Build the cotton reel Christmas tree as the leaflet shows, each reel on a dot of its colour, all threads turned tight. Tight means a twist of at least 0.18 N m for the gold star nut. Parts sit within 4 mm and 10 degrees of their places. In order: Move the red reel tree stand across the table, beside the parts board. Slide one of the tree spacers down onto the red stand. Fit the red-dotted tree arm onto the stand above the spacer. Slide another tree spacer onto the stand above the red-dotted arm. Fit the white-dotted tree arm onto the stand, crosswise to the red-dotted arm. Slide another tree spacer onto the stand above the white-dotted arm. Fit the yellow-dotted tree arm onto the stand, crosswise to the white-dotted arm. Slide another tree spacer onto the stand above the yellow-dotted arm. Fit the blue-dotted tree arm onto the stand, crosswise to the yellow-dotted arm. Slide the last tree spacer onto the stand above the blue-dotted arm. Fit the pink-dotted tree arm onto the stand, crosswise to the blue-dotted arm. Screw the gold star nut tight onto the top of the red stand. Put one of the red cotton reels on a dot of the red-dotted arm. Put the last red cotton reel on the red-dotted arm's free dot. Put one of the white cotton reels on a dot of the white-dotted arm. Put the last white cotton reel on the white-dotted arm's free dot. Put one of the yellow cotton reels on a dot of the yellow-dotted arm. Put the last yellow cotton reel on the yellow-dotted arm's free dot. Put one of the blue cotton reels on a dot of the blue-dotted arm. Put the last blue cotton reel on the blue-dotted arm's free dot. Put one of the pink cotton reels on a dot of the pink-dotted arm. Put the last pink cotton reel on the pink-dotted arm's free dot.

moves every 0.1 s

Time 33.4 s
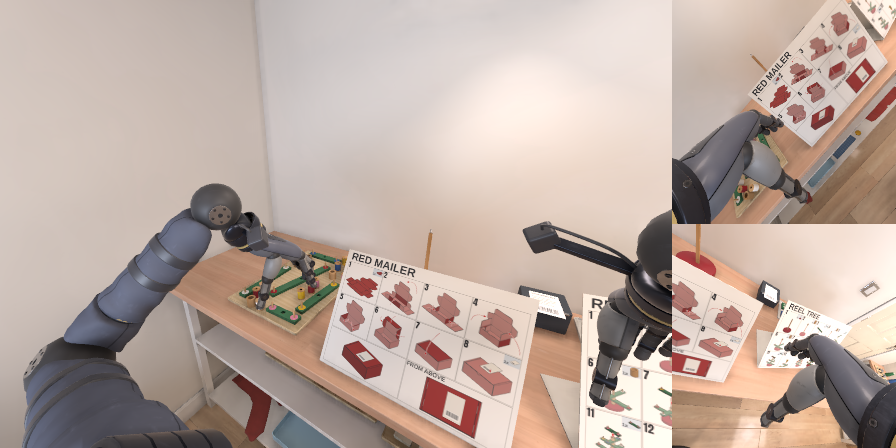C519 R582567312500600500576500565096t515488623i521606624m504606625r487607622l472604602e605537229 L473575363500600500424500435096t515512623i521394624m504394625r487393622l472396602e401580323 E550520

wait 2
L501500500
L503501500499500499500
L504501500499499498500e503503502
L505501500499499498500e504505503
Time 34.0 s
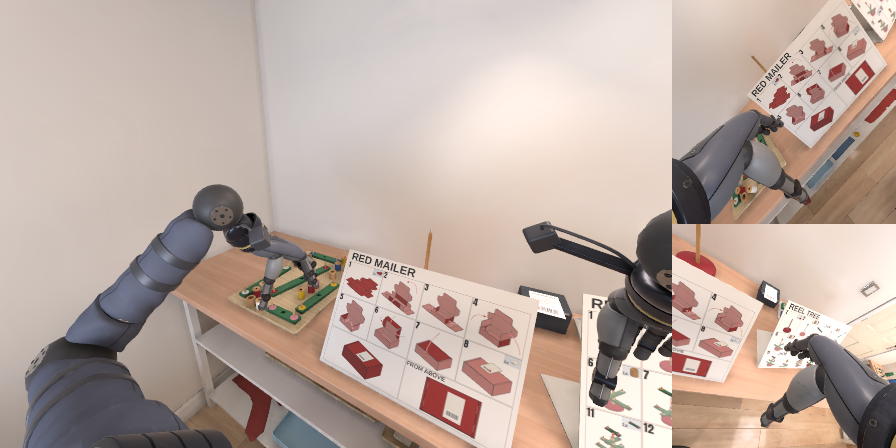C519 R582567312500600500576500565096t515488623i521606624m504606625r487607622l472604602e605537229 L474575363501600499424500435096t515512623i521394624m504394625r487393622l472396602e402580324 E550520

L507502500498499497500e504504503
L509502500497499497500e504505504
L511502500497499496500e506505505
L513502501497499496500e507506506
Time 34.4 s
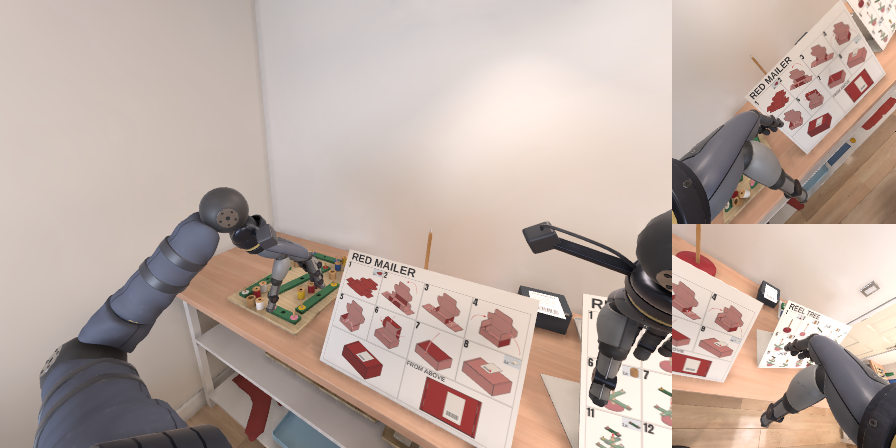C519 R582567312500600500576500565096t515488623i521606624m504606625r487607622l472604602e605537229 L479576363506600495425502434096t515512623i521394624m504394625r487393622l472396602e404582326 E550520

L514502501497499495500e509507507
L516502500496499495500e508507507
L518502499496499495500e510506508
L520501499496499495500e511506509
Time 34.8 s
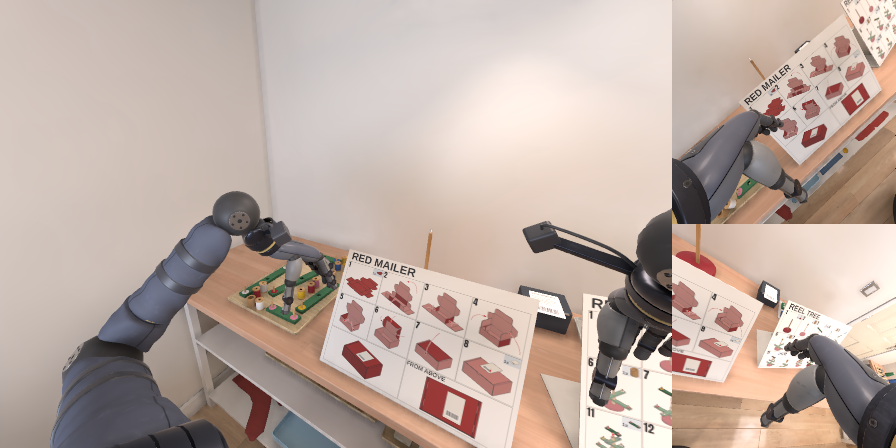C519 R582567312500600500576500565096t515488623i521606624m504606625r487607622l472604602e605537229 L486577363513599489426503433096t515512623i521394624m504394625r487393622l472396602e408585329 E550520

L521500499495499495500e512506510
L522499498495499494500e513505510
L524498497495499494500e513504510
L525498497495499495500e516503512
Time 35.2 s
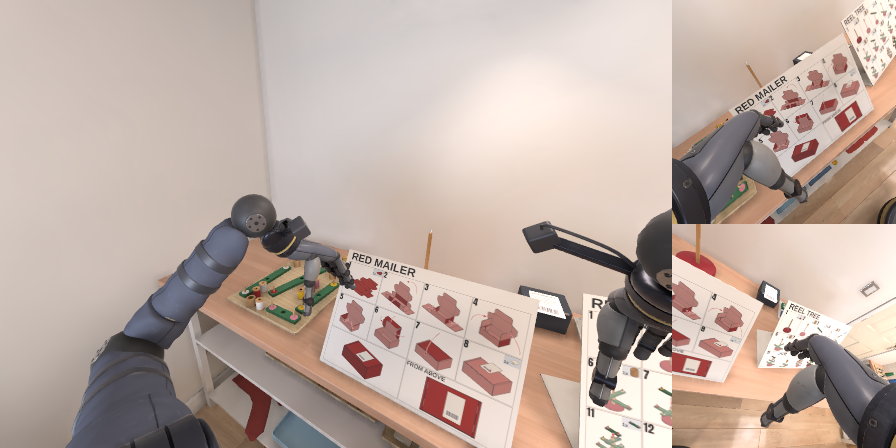C519 R582567312500600500576500565096t515488623i521606624m504606625r487607622l472604602e605537229 L496577362522596482427504431096t515512623i521394624m504394625r487393622l472396602e414587334 E550520

L525497497496499495500e517502512
L526495496496499495500e516500512
L526494495495499496500e515499512
L526494494496500496500e516497512
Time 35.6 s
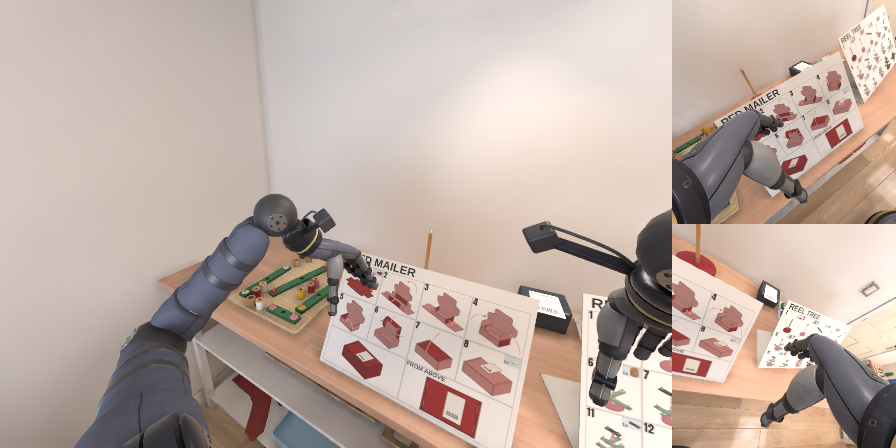C519 R582567312500600500576500565096t515488623i521606624m504606625r487607622l472604602e605537229 L507575361527593477428504430096t515512623i521394624m504394625r487393622l472396602e421586339 E550520

L526493494496500497500e516496512
L526492494496499497500e517494512
L525491493497498497500e515494511
L524491493497498498500e515492511
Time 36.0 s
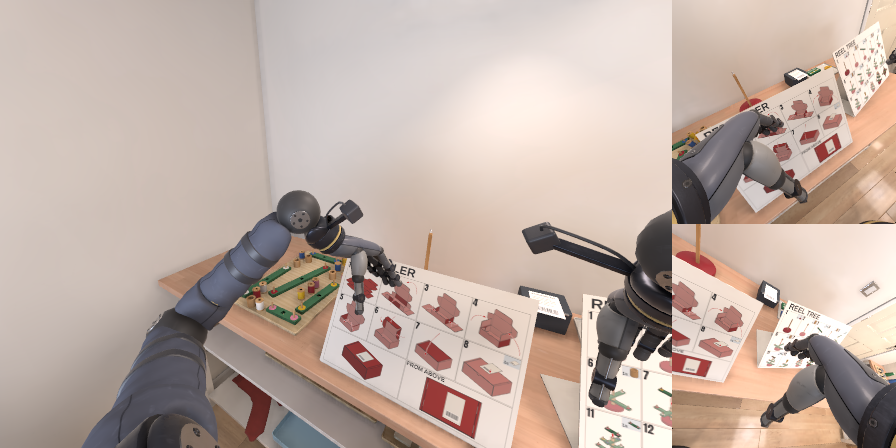C519 R582567312500600500576500565096t515488623i521606624m504606625r487607622l472604602e605537229 L520572357532590471430502429096t515512623i521394624m504394625r487393622l472396602e428583344 E550520

L523491493497498498500e513489510
L521491494498498498500e512488509
L519491494498498499500e513487509
L518491494498497499500e512486508
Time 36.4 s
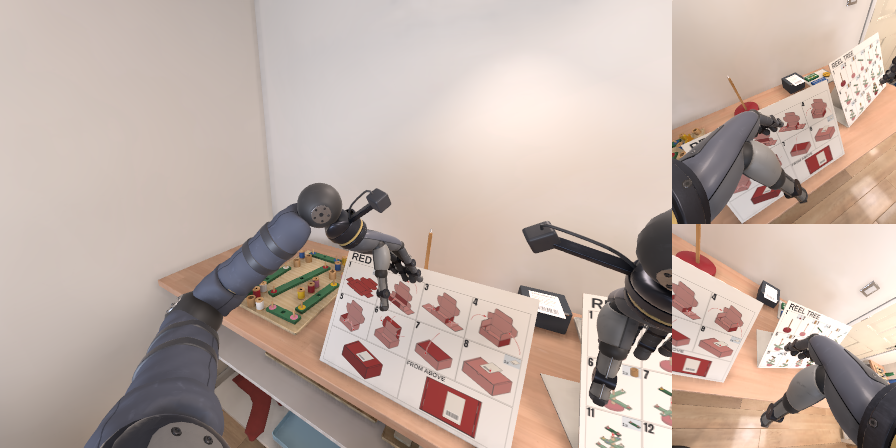C519 R582567312500600500576500565096t515488623i521606624m504606625r487607622l472604602e605537229 L529567354535588469432501427096t515512623i521394624m504394625r487393622l472396602e434578349 E550520

L517491495498497499500e507485506
L516491495499497499500e506483505
L514492496499496499500e507485505
L512493497499496499500e506486504
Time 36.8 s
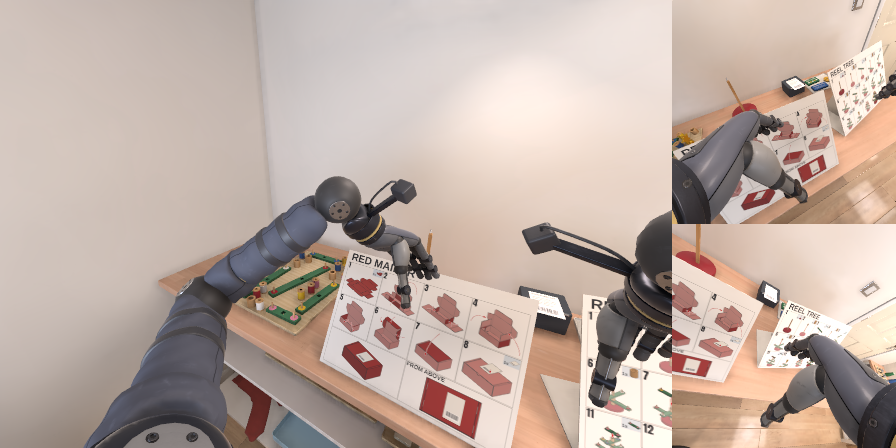C519 R582567312500600500576500565096t515488623i521606624m504606625r487607622l472604602e605537229 L536564352537587469436500423096t515512623i521394624m504394625r487393622l472396602e438571352 E550520

L510492499500496500500e503483503
L509492499500496500500e502482502
L507494499500495499500e501485501
L506495500500496499500e501488501
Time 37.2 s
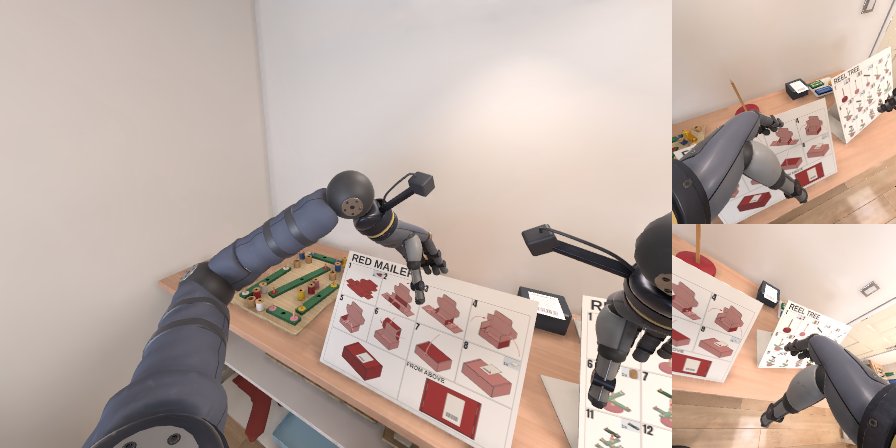C519 R582568312500600500576500565096t515488623i521606624m504606625r487607622l472604602e605538229 L541562352540587471441500419096t515512623i521394624m504394625r487393622l472396602e439565353 E550520

L505494501500496500500e502490502
Re499500500 L505494501500496500500e502489501
L504496501500496500500e501490500
L502496502500496499500e499491499
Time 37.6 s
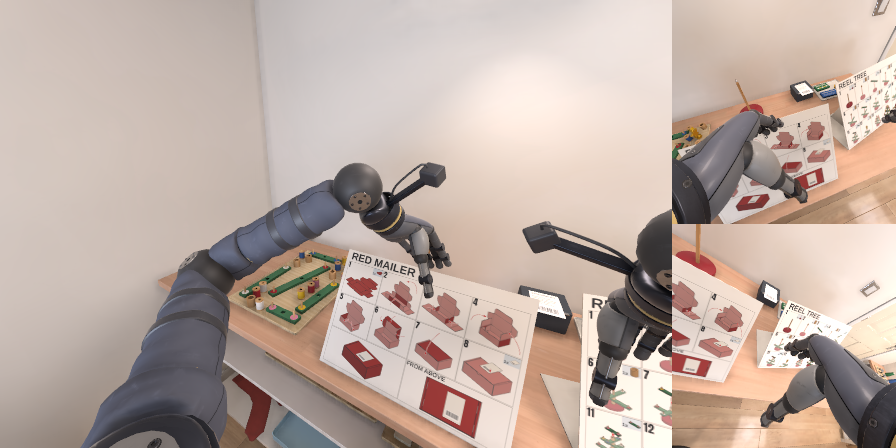C519 R582567312500600500576500565096t515488623i521606624m504606625r487607622l472604602e605537229 L543559353541587473446500416096t515512623i521394624m504394625r487393622l472396602e440559353 E550520

L502496502500497499500e499491499
L501497501500498500500e501494500
L501498501500498500500e501496500
L501498501e499494499
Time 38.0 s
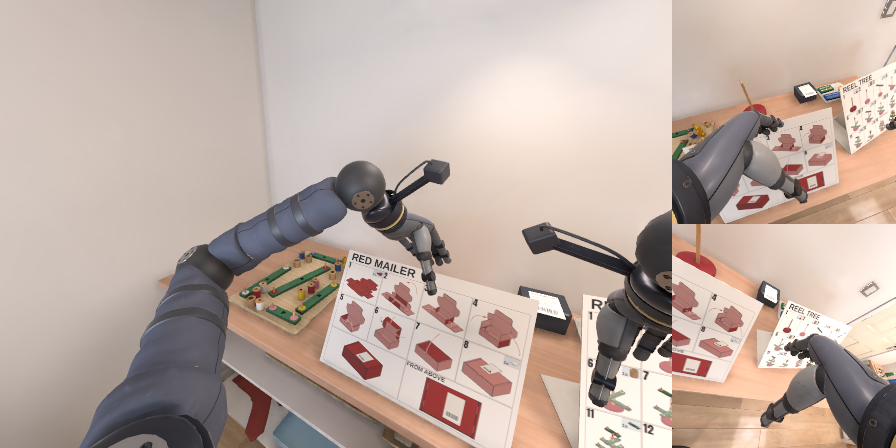C519 R582567312500600500576500565096t515488623i521606624m504606625r487607622l472604602e605537229 L543558354543587475449500414096t515512623i521394624m504394625r487393622l472396602e440557353 E550520

L501498500500499500500
hold
L500500500
hold
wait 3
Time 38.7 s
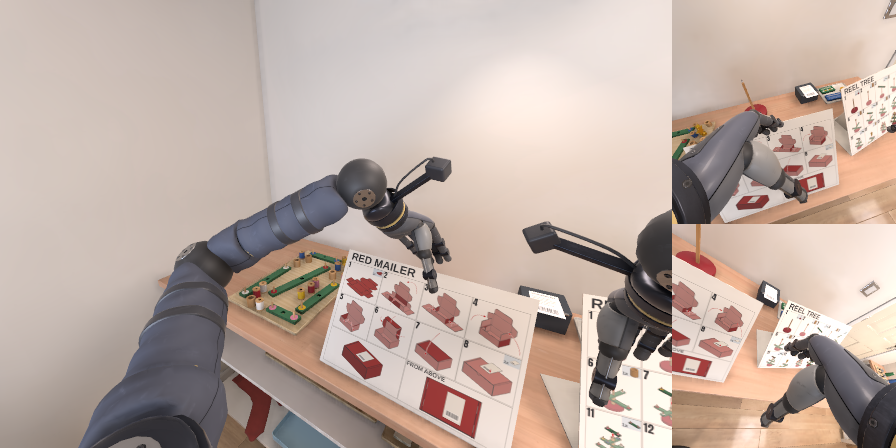C519 R582567312500600500576500565096t515488623i521606624m504606625r487607622l472604602e605537229 L544557354543587475450500413096t515512623i521394624m504394625r487393622l472396602e440555353 E550520

R498501500500500501500
R496502501501500503500
R493503502502499505500e501499497
R491504503503499507500e501496496
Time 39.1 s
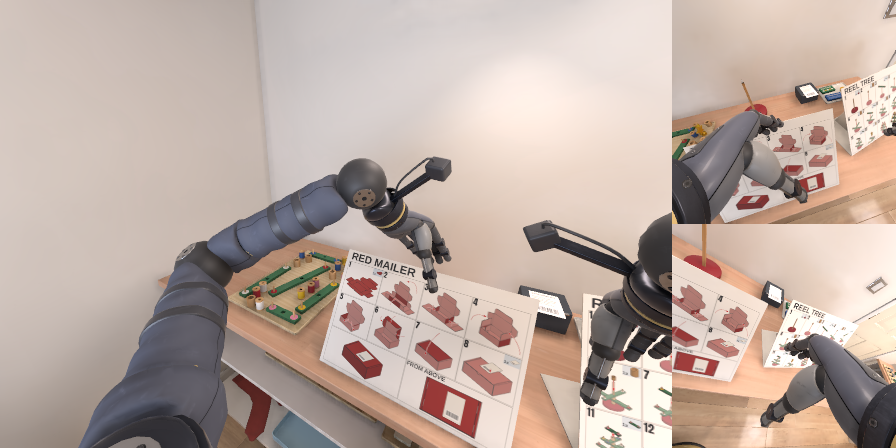C519 R579568313494600502576503565096t515488623i521606624m504606625r487607622l472604602e605537229 L544557354543587475450500413096t515512623i521394624m504394625r487393622l472396602e440555353 E550520

R488504504503500510500e502497495
R486505504503500512500e502498496
R483505504504500514500e502497494
R480505504505500516500e503498493
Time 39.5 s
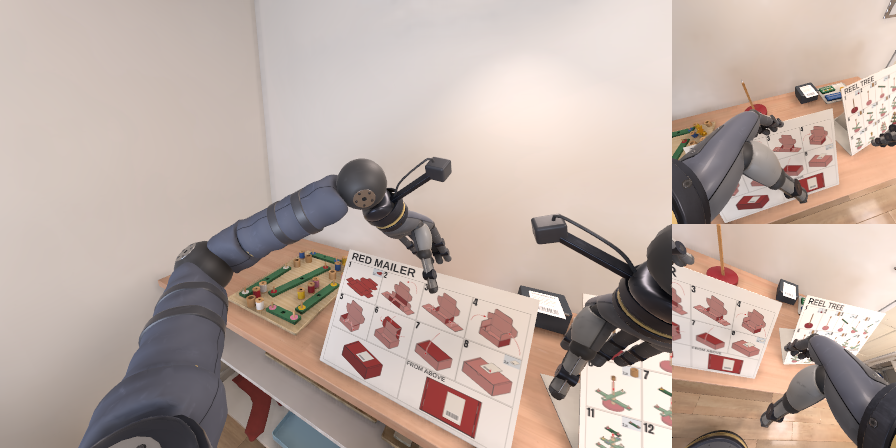C519 R572570315475597507574514566096t515488623i521606624m504606625r487607622l472604602e606535227 L544557354543587475450500413096t515512623i521394624m504394625r487393622l472396602e440555353 E550520

R478504504504501519500e503497493
R476501505504503522500e502495493
R475498505505505524500e503495491
R474495504505506527500e503495490
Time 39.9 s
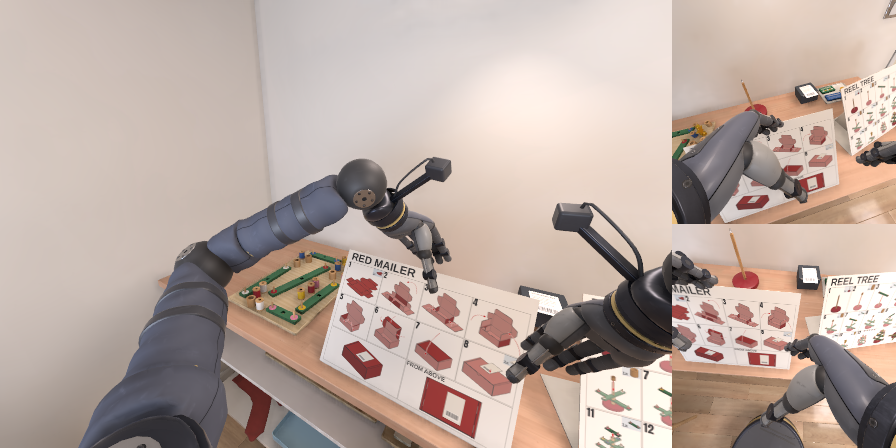C519 R561570318449585515570531564096t515488623i521606624m504606625r487607622l472604602e607534224 L544557354543587475450500413096t515512623i521394624m504394625r487393622l472396602e440555353 E550520

R474491504504508530500e503495490
R476486505503510533500e503496490
R479480507503513536500e503495488
R484474508502516539500e503495487
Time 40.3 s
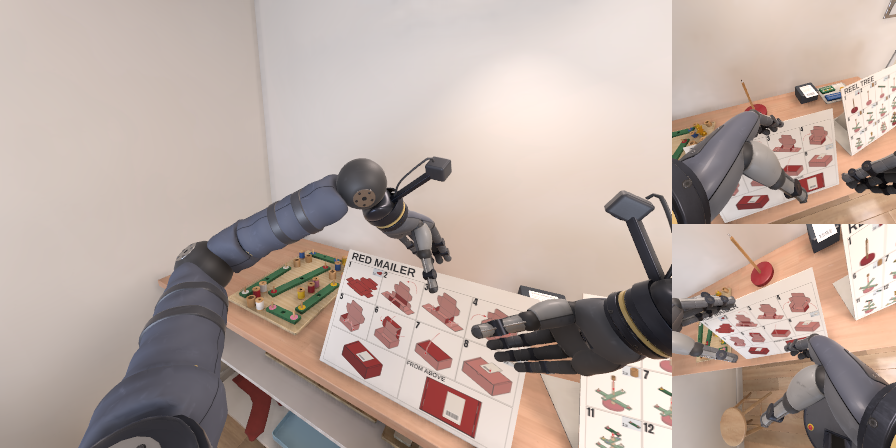C519 R548561321415543532553564555096t515488623i521606624m504606625r487607622l472604602e608531219 L544557354543587475450500413096t515512623i521394624m504394625r487393622l472396602e440555353 E550520

R490468508499518541500e503494487
R498465509497520543500e503495488
R506464510495521544500e503495487
R513465510493521545500e502496488
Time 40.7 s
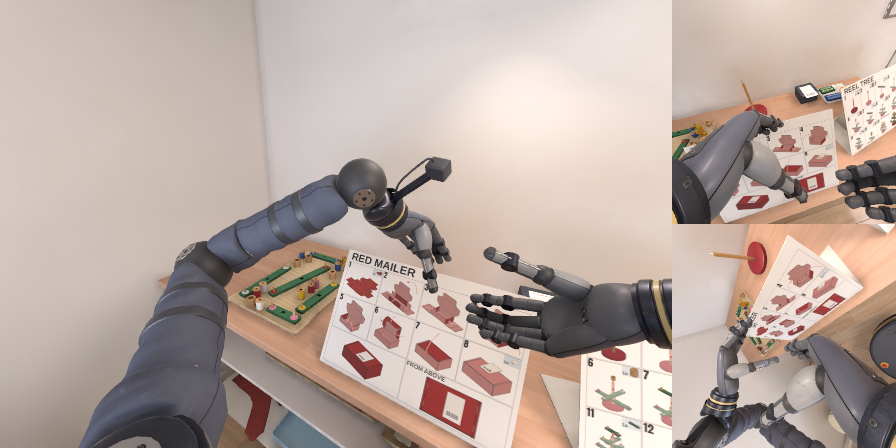C519 R548543327420488559515591539096t515488623i521606624m504606625r487607622l472604602e609529214 L544557354543587475450500413096t515512623i521394624m504394625r487393622l472396602e440555353 E550520

R520466510492522545500e502496488
R525468508490521546500e502496488
R529471507489520547500e501495489
R532476506488519547500e501496489
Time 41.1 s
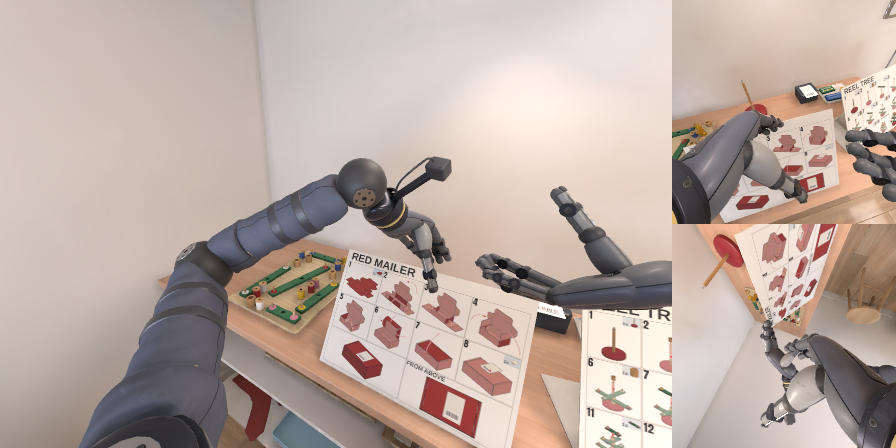C519 R562528332465457583459587528096t515488623i521606624m504606625r487607622l472604602e610526209 L544557354543587475450500413096t515512623i521394624m504394625r487393622l472396602e440555353 E550520

R535482504487519548500e501496489
R538486503487519548500
R539491501488518548500
R541497498488518548500
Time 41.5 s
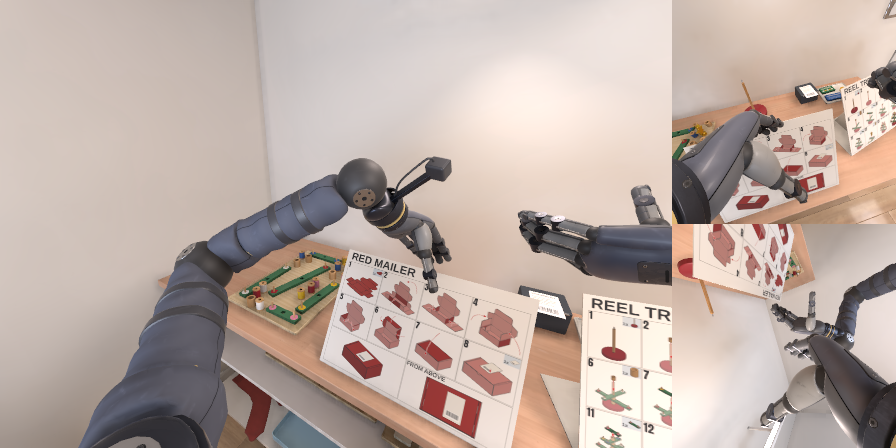C519 R582524333521470593417544533096t515488623i521606624m504606625r487607622l472604602e610525204 L544557354543587475450500413096t515512623i521394624m504394625r487393622l472396602e440555353 E550520

R541502495488518548500
R538506493489518548500e501497489
R536511491489518547500e502500489
R533515488489518546500e501499489
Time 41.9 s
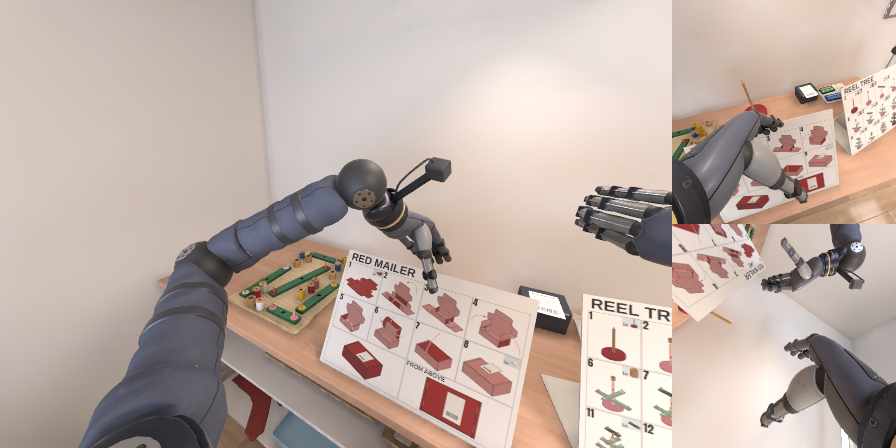C519 R600529329553515583417488555096t515488623i521606624m504606625r487607622l472604602e611524199 L544557354543587475450500413096t515512623i521394624m504394625r487393622l472396602e440555353 E550520

R529518486490519545500e500498489
R524519484491518544500
R520520483491517542500
R516520482491517540500
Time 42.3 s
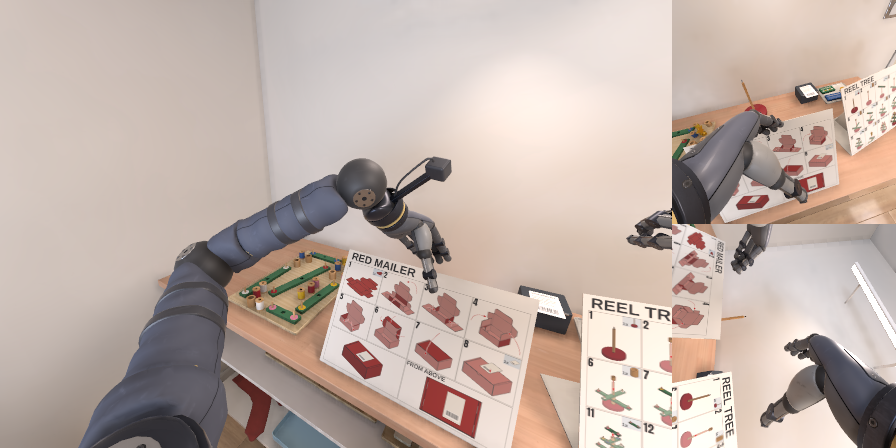C519 R609538322550556566451456575096t515488623i521606624m504606625r487607622l472604602e611523194 L544557354543587475450500413096t515512623i521394624m504394625r487393622l472396602e440555353 E550520

R512520481491517539500e500499490
R509519480492516537500e500499490
R506518480492516535500e500500490
R505517480492515533500e500500491
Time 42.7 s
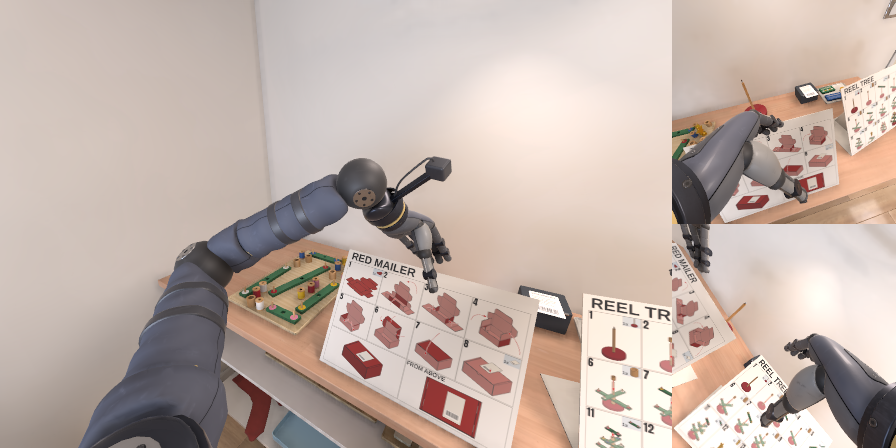C519 R612549312518587545505453588096t515488623i521606624m504606625r487607622l472604602e611523189 L544557354543587475450500413096t515512623i521394624m504394625r487393622l472396602e440555353 E550520

R503515481492514530500e501501492
R501513482492513528500e501502492
R500511483493511526500e501502492
R499509484493510523500e501502493
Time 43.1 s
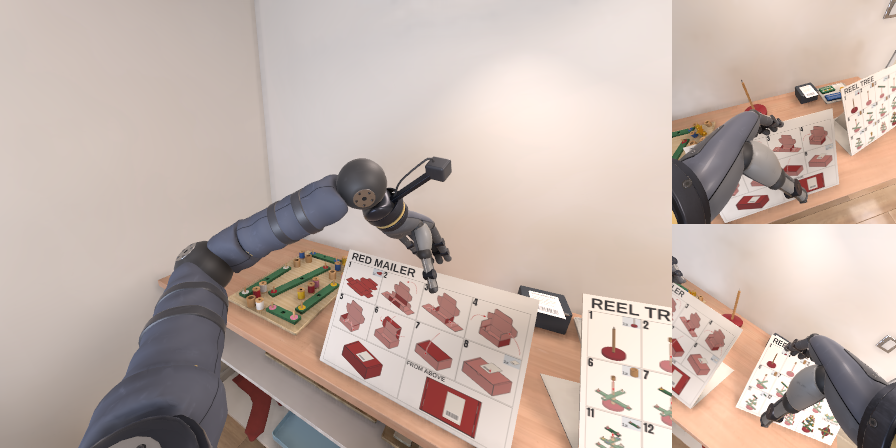C519 R612555303487593535538473588096t515488623i521606624m504606625r487607622l472604602e611524185 L544557354543587475450500413096t515512623i521394624m504394625r487393622l472396602e440555353 E550520

R498507486494509520500e500501494
R497506487494508518500
R497504489495506515500
R497503491496505512500
